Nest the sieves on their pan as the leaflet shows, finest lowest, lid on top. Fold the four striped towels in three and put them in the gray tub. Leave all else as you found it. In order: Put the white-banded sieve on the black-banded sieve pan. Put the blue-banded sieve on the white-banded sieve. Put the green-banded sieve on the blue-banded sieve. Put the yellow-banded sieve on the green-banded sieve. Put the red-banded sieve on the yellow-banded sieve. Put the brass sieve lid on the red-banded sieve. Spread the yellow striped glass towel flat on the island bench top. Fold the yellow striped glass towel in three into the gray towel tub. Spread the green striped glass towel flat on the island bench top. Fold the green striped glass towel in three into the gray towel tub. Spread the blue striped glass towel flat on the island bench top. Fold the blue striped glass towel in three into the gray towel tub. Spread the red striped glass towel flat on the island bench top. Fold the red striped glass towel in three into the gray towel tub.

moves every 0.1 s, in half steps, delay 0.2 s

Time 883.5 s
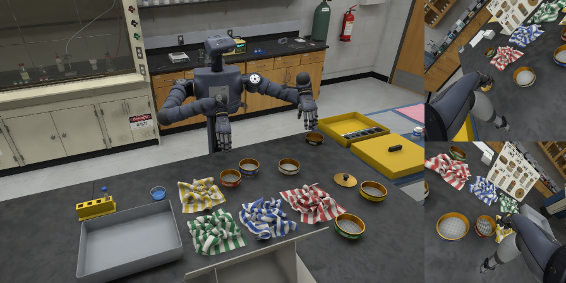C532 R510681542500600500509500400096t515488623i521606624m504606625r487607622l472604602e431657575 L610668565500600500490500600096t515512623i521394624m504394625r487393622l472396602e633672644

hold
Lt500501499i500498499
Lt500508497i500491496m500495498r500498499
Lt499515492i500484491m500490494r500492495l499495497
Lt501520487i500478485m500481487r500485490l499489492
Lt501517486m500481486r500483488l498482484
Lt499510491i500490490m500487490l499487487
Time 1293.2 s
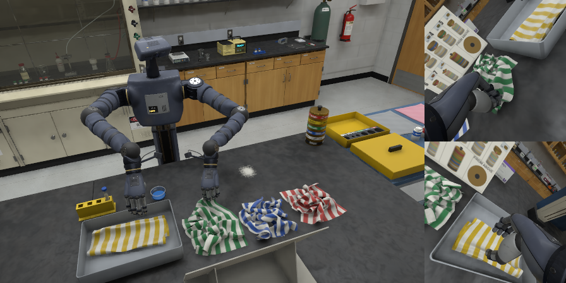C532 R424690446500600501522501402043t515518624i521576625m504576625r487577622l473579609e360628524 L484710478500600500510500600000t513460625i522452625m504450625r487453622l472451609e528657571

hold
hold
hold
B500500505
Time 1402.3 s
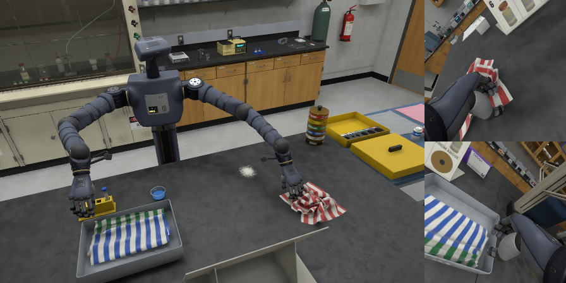C532 R379682435502599490521490403029t515525624i521569626m504569625r488569622l472571609e326642529 L577719487500600500464500593030t515476624i521431625m504431625r487431621l472427610e536658581

Lt500495500i500504500m500505500r500505500l500505500
Lt500494500i500504500m500505500r500505500l500506500
Lt500494499i500504500m500505500r500505500l500506500
Lt500493499i500504500m500505500r500505500l500506500
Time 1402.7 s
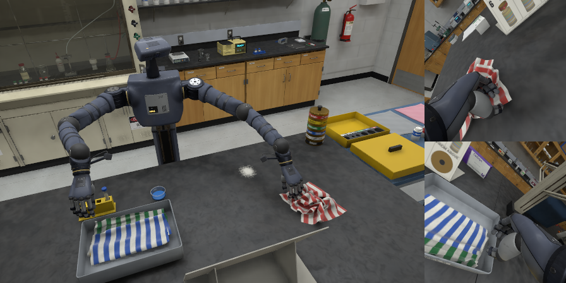C532 R379682435502599490521490403029t515525624i521569626m504569625r488569622l472571609e326642529 L577719487500600500464500593021t515472625i521435625m504438625r487437621l472433610e536658581

Lt500493499i500504500m500505500r500505500l500507500
Li500504500m500505500r500505500l501507499
Lt500497500i500504500m500505500r500505500l501507499
Lt500497500i500504500m500505500r500505500l500506500
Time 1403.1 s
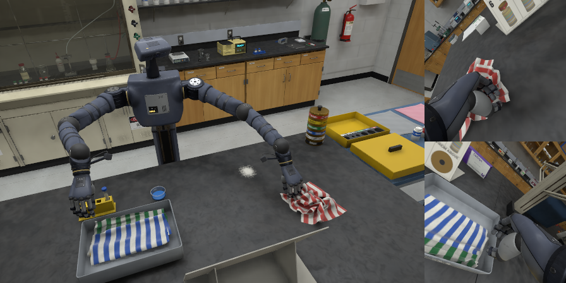C532 R379682435502599490521490403029t515525624i521569626m504569625r488569622l472571609e326642529 L577719487500600500464500593009t515466624i521440625m504444625r487443621l472440610e536658581

Lt500496500i500504500m500505500r500505500l500505500
Lt500496500i500504500m500505500r500505500l500504500
Lt500495500i500504500r500504500
Li500505500
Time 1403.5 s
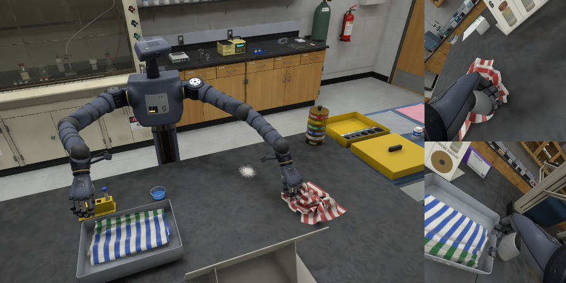C532 R379682435502599490521490403029t515525624i521569626m504569625r488569622l472571609e326642529 L577719487500600500464500593001t515463624i521445625m504449626r487449622l472448609e536658581

Lt500498499i500505499m500501499
Li500507498
Lt501487496m500505498
Lt502479493i499508496m501506497
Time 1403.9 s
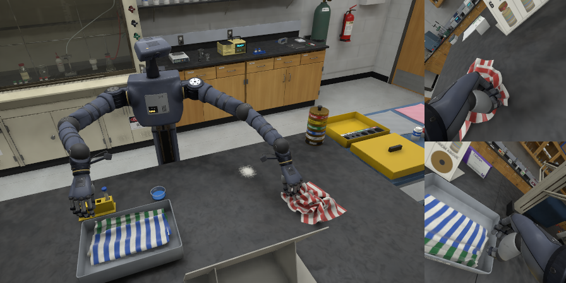C532 R378682435502599490521490403029t515525624i521569626m504569625r488569622l472571609e326642529 L577719487501600500464500593000t515463625i521448626m504451626r487453622l472451609e536658581

Lt503473490i498511495m501508497
Lm501508496
Li499513495
hold
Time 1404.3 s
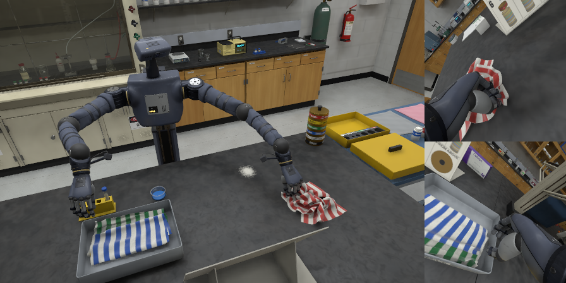C532 R379682435502599490521490403029t515525624i521569626m504569625r488569622l472571609e326642529 L577719487501600500464500593000t514461625i521448626m504451626r487453622l472451609e536658581

hold
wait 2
L494502502
L486496503
L470486502e516488523
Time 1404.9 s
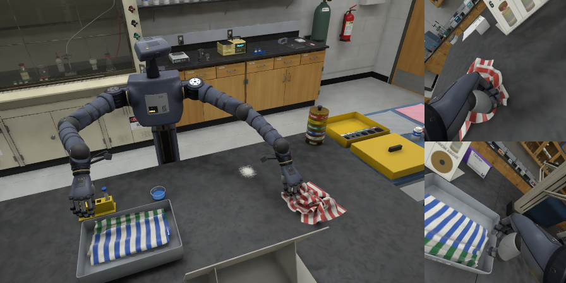C532 R379682435502599490521490403029t515525624i521569626m504569625r488569622l472571609e326642529 L577719487501600500464500593000t514461625i521448626m503451626r487453622l472451609e536658581

L456480501e518484525
L446480496e513488519
L442488492500498502500e507494511
L441494488
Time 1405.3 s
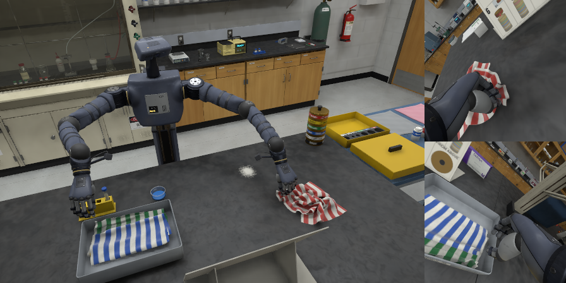C532 R379682435502599490521490403029t515525624i521569626m504569625r488569622l472571609e326641529 L569716487501600500464500593000t514461625i521448626m503451626r487453622l472451609e539656585

L443496486500498500500
L443498484500498500500
L441498484
L441498486500498502500
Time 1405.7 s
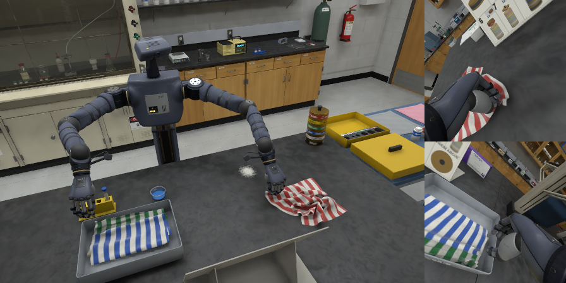C532 R379682435502599490521490403029t515525624i521569626m504569625r488569622l472571609e326642529 L556714484500600500462500593000t514461625i521448626m503451626r487453622l472451609e540656587

L441498486
L441498484500498500500
L443498484
L441498484500498500500e488496479
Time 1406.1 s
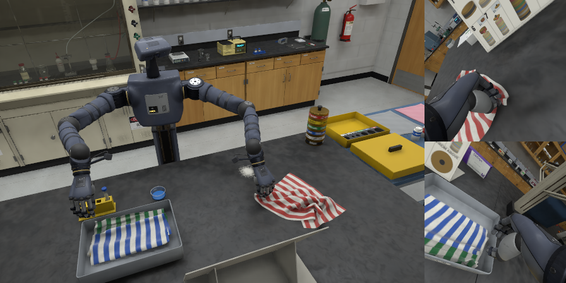C532 R379682435502599490521490403029t515525624i521569626m504569625r488569622l472571609e326642529 L543714481500600500461500592000t514461625i521448626m503451626r487453622l472451609e539656584

L441498486
L441498486500498500500
L443500486
L443498486502498500500
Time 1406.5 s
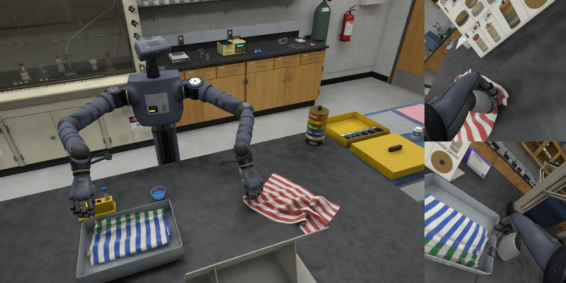C532 R379682435502599490521490403029t515525624i521569626m504569625r488569622l472571609e326641529 L530714477500600500460500592000t514461625i521448626m503451626r487453622l472451609e536656580

L443498486
L439498487
L440498492
L440498494500498500500
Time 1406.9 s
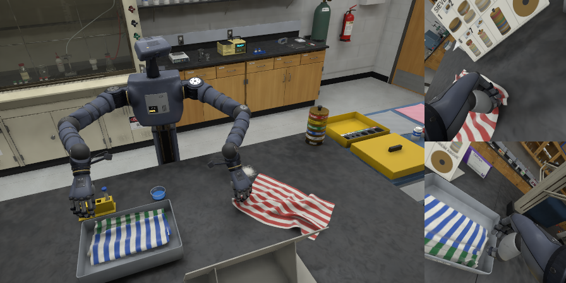C532 R379682435502599490521490403029t515525624i521569626m504569625r488569622l472571609e326641529 L518713474500600501458499591000t514461625i521448626m503451626r487453622l472451609e532658575

L440500496e482500479
L440500498e482498479
L440500498e481502483
L440500498e479504482
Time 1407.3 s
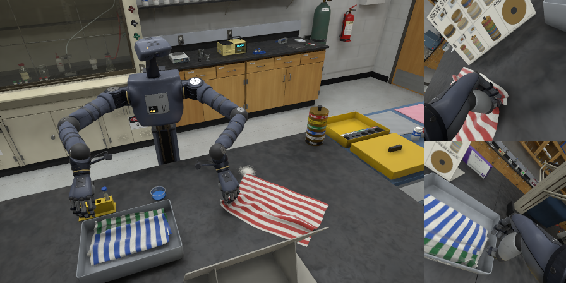C532 R379682435502599490521490403029t515525624i521569626m504569625r488569622l472571609e326642529 L504713473500600501458499591000t514461625i521448626m503451626r487453622l472451609e527658570

L442500498e477504480
L440500498e475504480
L438500499e475502480
L440500504
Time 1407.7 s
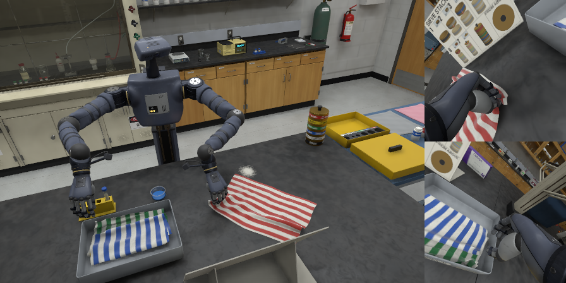C532 R379682435502599490521490403029t515525624i521569626m504569625r488569622l472571609e326642529 L491713473500600500458500591000t514461625i521448626m503451626r487453622l472451609e522659566

L441500510500502500500
L445502518
L448504526500502500500
L451504533500504500500
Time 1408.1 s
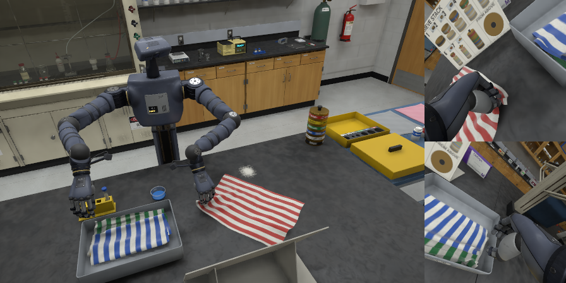C532 R379682435502599490521490403029t515525624i521569626m504569625r488569622l472571609e326642529 L478713474500600500458500591000t514461625i521448626m503451626r487453622l472451609e517660562

L453504539500504500500
L457504543500504500500
L461506545500504500500
L466506548500504500500e508502507
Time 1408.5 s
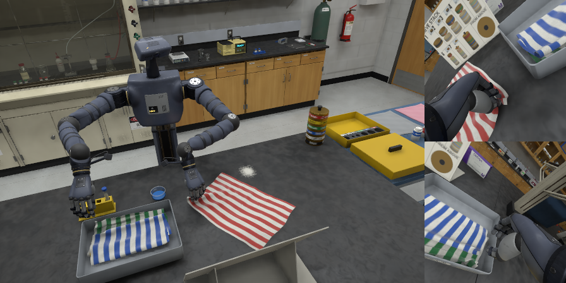C532 R379682435502599490521490403029t515525624i521569626m504569625r488569622l472571609e326642529 L467714482500600500460500592000t514461625i521448626m503451626r487453622l472451609e516662561

L470506552502506500500
L476504550502506500500
L480506549500504500500
L485504537500504500500
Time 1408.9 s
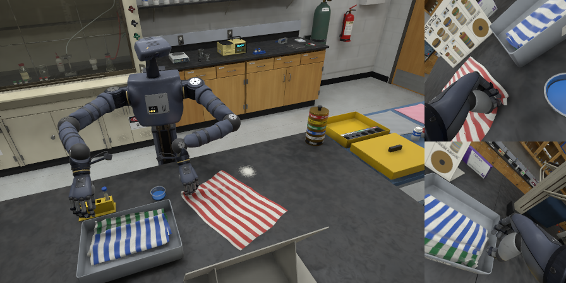C532 R379682435502599490521490403029t515525624i521569626m504569625r488569622l472571609e326642529 L460715493500600500464500593000t514461625i521448626m503451626r487453622l472451609e517664563

L490504523
L495502510
hold
hold
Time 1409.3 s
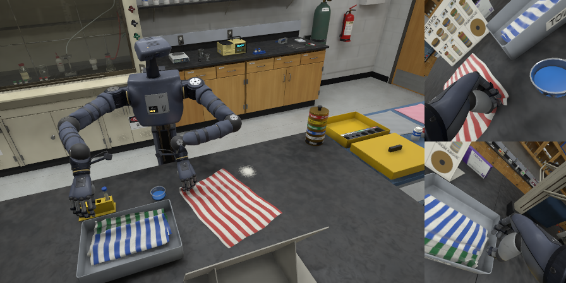C532 R379682435502599490521490403029t515525624i521569626m504569625r488569622l472571609e326642529 L457716500500600500466500594000t514461625i521448626m503451626r487453622l472451609e519665565

hold
Lt503485494i500506497m501501498r500494501l499495501
Lt501502498i500493499m501488500r500489501l499485501
Lt501514500i500486500m501483500r499481500l500477500
Lt501517500i500482500m501485499r500486499l501483500
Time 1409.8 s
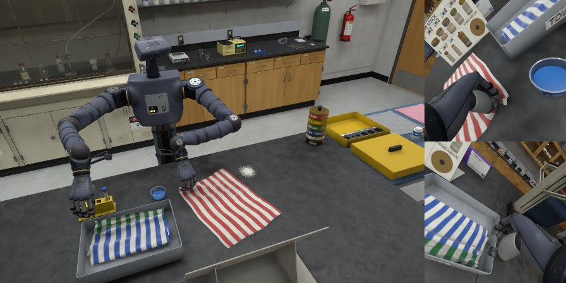C532 R379682435502599490521490403029t515525624i521569626m504569625r488569622l472571609e326642529 L457716500500600500466500594000t514460625i521447626m503449626r487450622l472448610e518666565

Lt500515501i500487500m500488499r501492499l501491499
Lt500506500i500495500m500494500r501493500l501497499
hold
Ll500499500
